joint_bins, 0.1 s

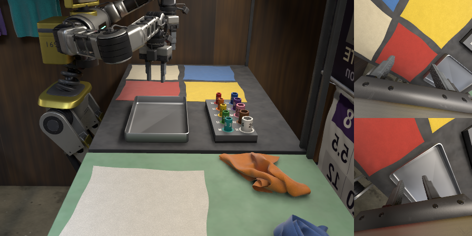R joints 96 50 -85 126 99 -95 4, 340 -162 118, 0 0 -100, 96 -29 0, 45. L joints 117 22 -95 102 -64 90 -76, 374 34 202, 0 0 -100, 42 -91 0, 87. Torso joints 368. Base. Camera 465 -1351 507, -3 91 -42, 100 4 1

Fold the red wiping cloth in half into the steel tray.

127 123 128 130 127 129 129 104 129 132 123 135 128 123 144 188 128 128 128 128
